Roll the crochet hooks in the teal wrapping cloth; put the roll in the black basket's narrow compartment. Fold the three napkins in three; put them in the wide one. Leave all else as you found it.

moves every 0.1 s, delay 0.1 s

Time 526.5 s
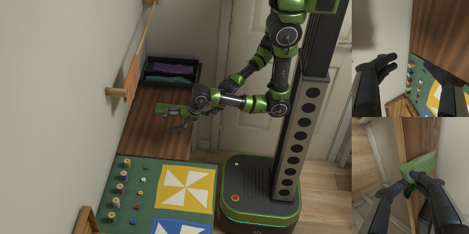C543 R531875670416553512447415507000t500493647i512506648m488507648e629801718 L493834604419557511557582492055t500537645i512464647m488465647e613801601

R497487500500500499500
R495480501499500498500
R491473501t500514493i500489495m500489495
R488469502499500498500m500488495
R485467503t500515493i500488495
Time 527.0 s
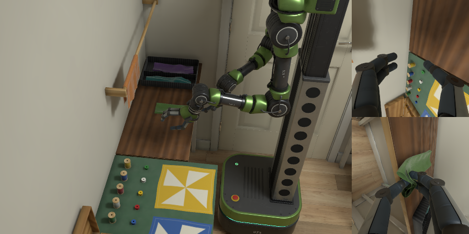C543 R528867670417555511446416508000t500494647i512506648m488506648e630801718 L493834604419557511557582492055t500537645i512464647m488465647e613801601

R483466503500500499500t500516492i500487494m500487494
R482466503
R481466504
R481467504500501499500
R480467505
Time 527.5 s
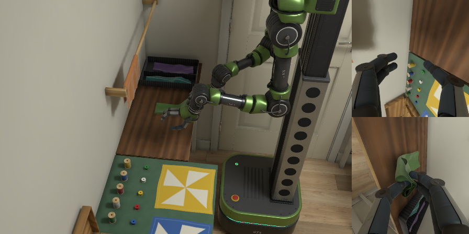C543 R520853672418556511444417508000t500494647i512506648m488506648e628801715 L493834604419557511557582492055t500537645i512464647m488465647e613801601

R479467504
R479467505
R479467505
R480467505
R480468506
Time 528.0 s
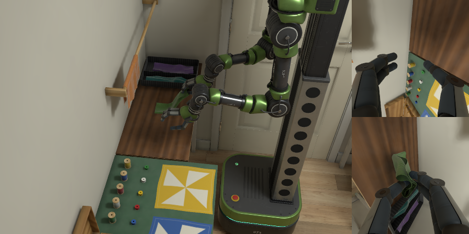C543 R511840673418557511444418508000t500494647i512506648m488506648e622802711 L493834604419557511557582492055t500537645i512464647m488465647e613801601

R480468507
R480468508
R480468509
R480468510501500501500
R481468511501500502500
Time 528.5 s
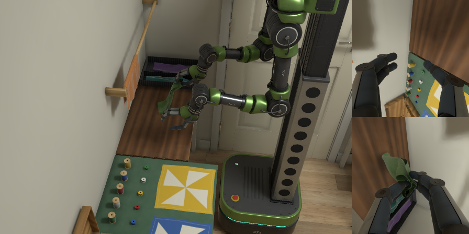C543 R503827677418557511444418508000t500494647i512506648m488506648e615801707 L493834604419557511557582492055t500537645i512464647m488465647e613801601

R481468512
R482469513500500502500
R482470514500500502500
R483472517
R485474519501500502500
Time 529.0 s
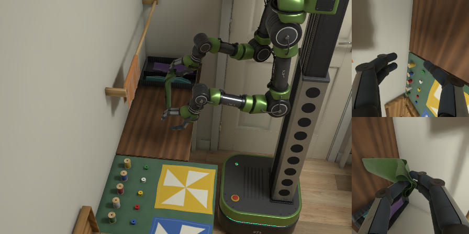C543 R495815682417555511446416508000t500494647i512506648m488506648e607801705 L493834604419557511557582492055t500537645i512464647m488465647e613801601

R487477522501500502500
R489480524
R492483527500501502500
R494486530500501502500
R496489533500501503500
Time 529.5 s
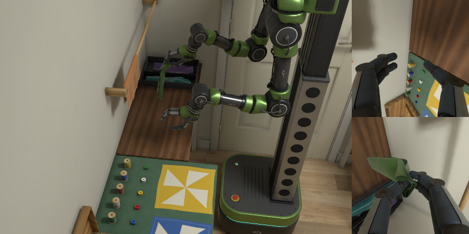C543 R490807692416553512448415507000t500494647i512506648m488506648e604800706 L493834604419557511557582492055t500537645i512464647m488465647e613801601

R497492535
R499495537
R500496538501500502500
R501497538
R501497538500500502500
